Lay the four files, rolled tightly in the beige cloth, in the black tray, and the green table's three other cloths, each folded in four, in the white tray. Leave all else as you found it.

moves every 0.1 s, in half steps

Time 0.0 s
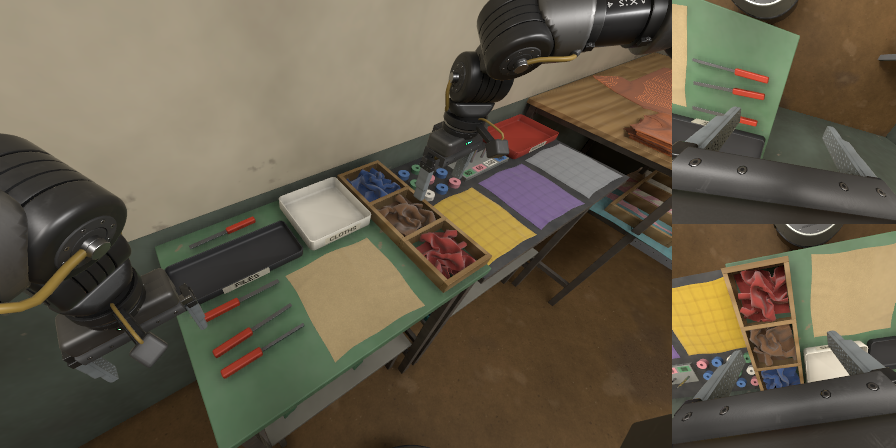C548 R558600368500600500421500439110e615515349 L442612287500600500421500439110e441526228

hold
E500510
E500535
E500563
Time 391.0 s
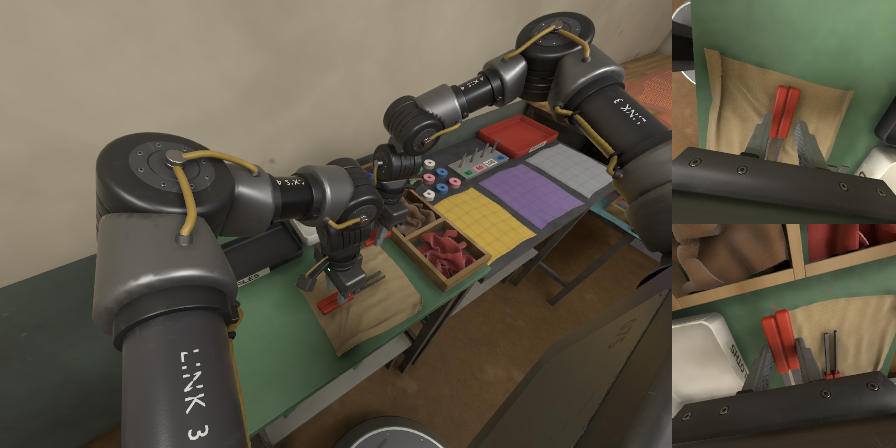C548 R529641364490599493555499417030e587540379 L505645329500600500444500583032e465548295

R523512431 L426478486
R523514422498502499500 L418482488500502500496
R520518432 L431488494
R513520454 L454496501
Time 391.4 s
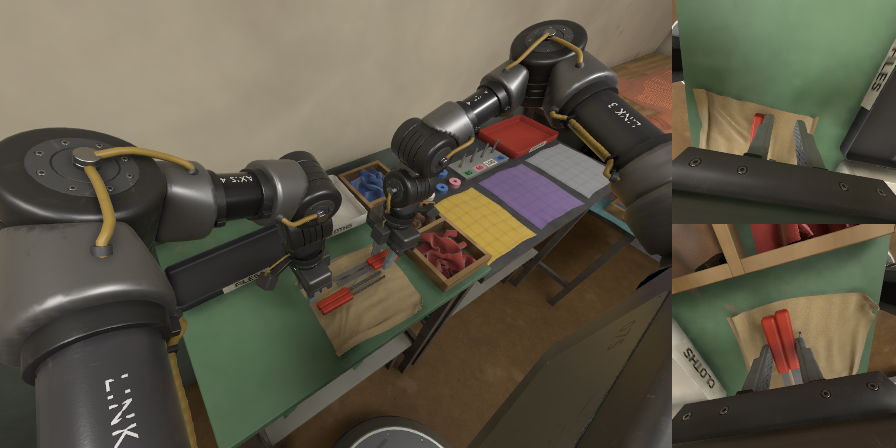C548 R533644350490599492555499416030e587543380 L490642327500600500445500584028e454543289

R508520472 L474500507
R506516483e493506500 L484500506
R504510490e496502500 L491500504
Re496500500 L496500500500500500497
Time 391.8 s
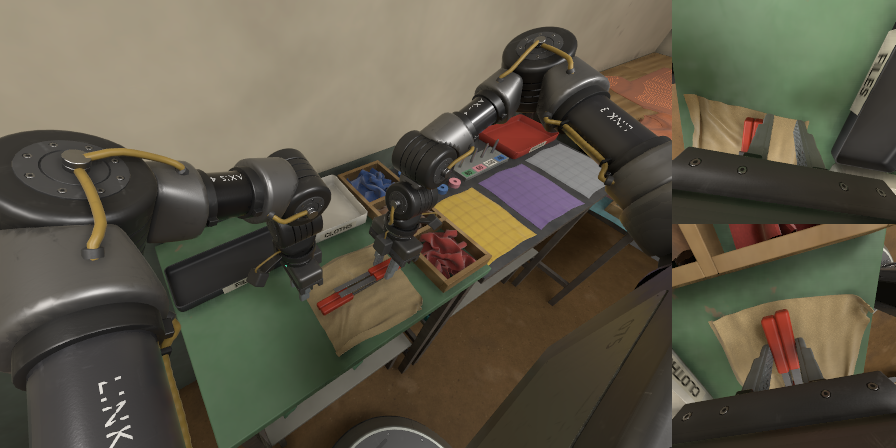C548 R534647346490599492555499416030e585545379 L487642329500600500445500584028e452544287

L498500499500500500497
hold
hold
L502498501
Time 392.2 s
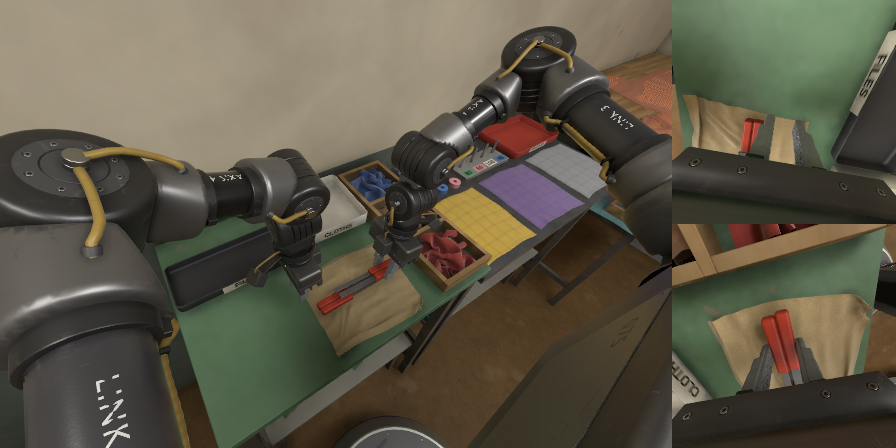C548 R534647346490599492555499416030e584545379 L487642329500600500445500584025e452543288

hold
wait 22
R500500500
R500504500
R500508500502500501500
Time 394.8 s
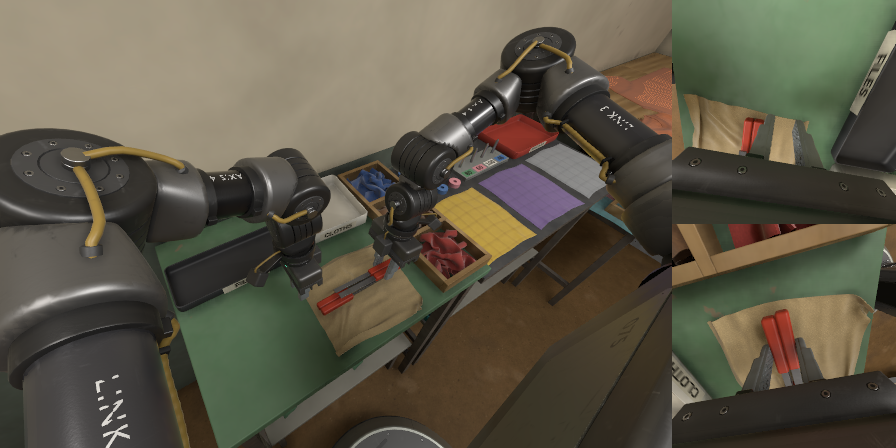C548 R534648346490599492555499416030e584546379 L487642329500600500445500584025e452543288

R498508499
R498508499
R499510497
R499508497501498498500
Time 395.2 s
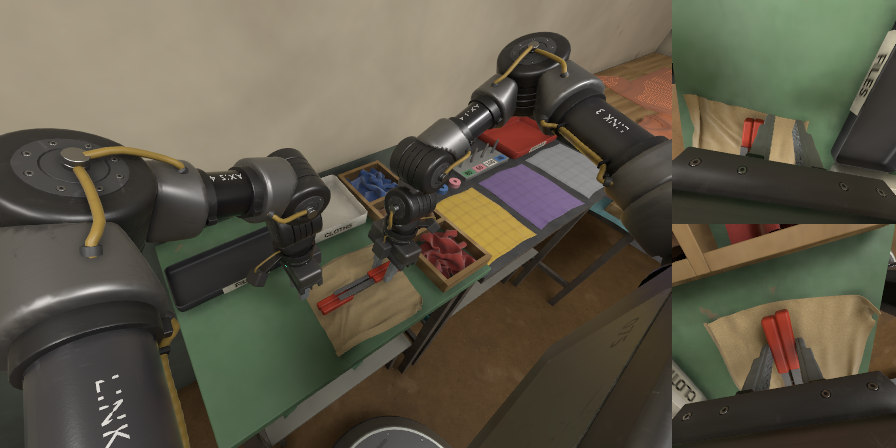C548 R534650346490599493555499416030e584547380 L487642329500600500445500584025e452543288

R498504499
R500502500
hold
hold
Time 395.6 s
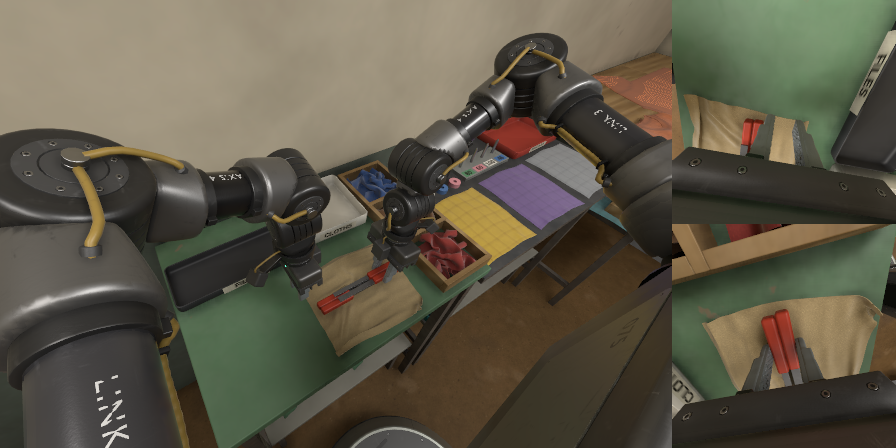C548 R533650346491599493555499417030e583548379 L487642329500600500445500584025e452543288

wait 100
R500500500500500500506
hold
R500502500500500500510
R500502500500500500505
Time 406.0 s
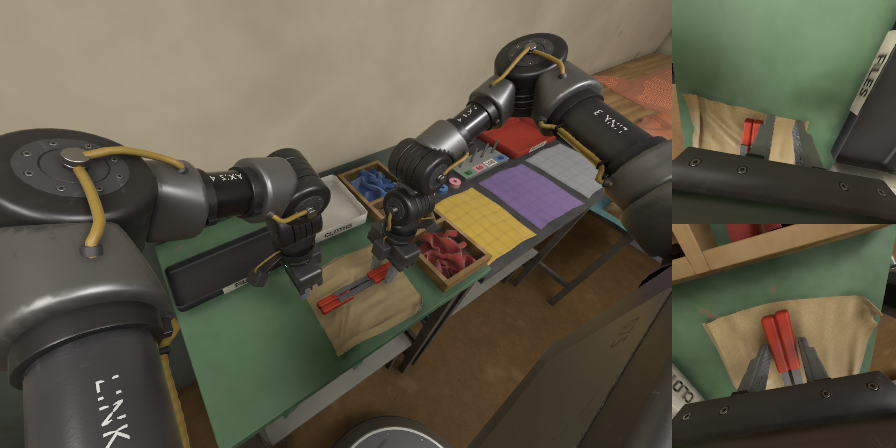C548 R533650346491599493555499417041e583548379 L487642329500600500445500584025e452543288

hold
hold
hold
hold
R501494498
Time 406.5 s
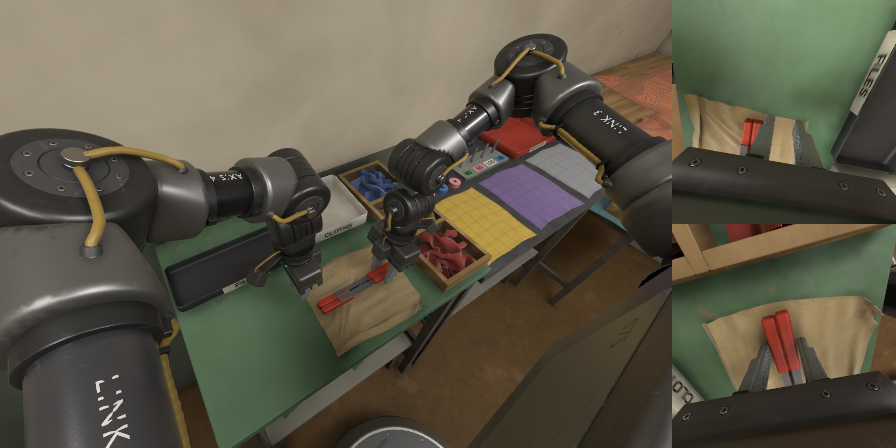C548 R533650346491599493555499417036e583548379 L487642329500600500445500584025e452543288

R501486498
R500478500500500500503
R502476501
R501476503 L502500501
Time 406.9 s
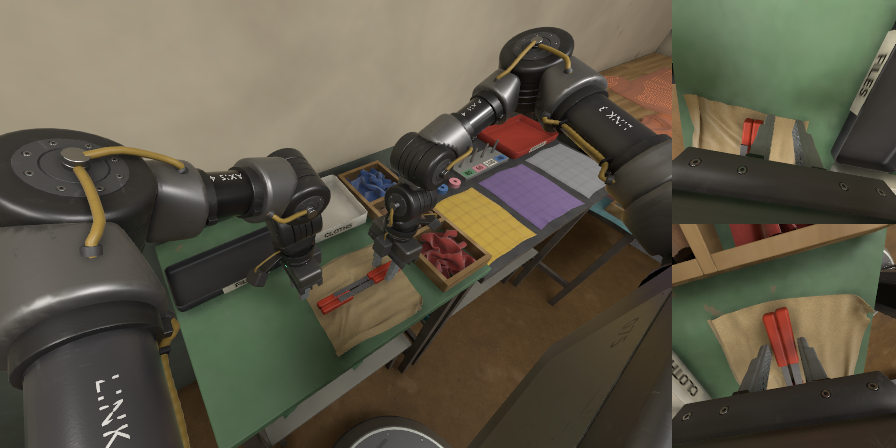C548 R534647346491599493555499417039e584545379 L487642329500600500445500584025e452543288

R500480512500502500493 L502502508500498500503
R491484544503502495500 L505506534500496500500
R481490574508500491495 L507512556501494503500
R480498573508500491500e478484490 L506514554501494503500
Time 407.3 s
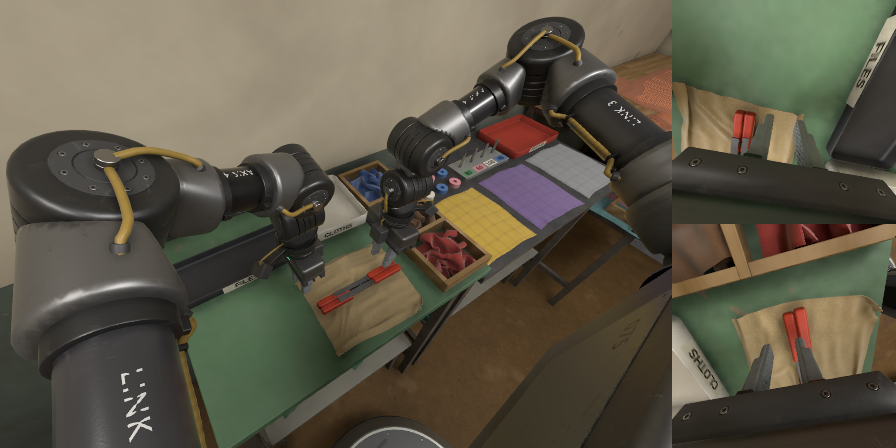C548 R532643355494600496555500416030e584542379 L488643335500600500443500582028e457545291

R482506555505502492500 L503514535500494500500
R484508540504504493500 L502512523501494498500
R485512531505504496500 L502510515
R489512521504504498500 L501508510502498501500
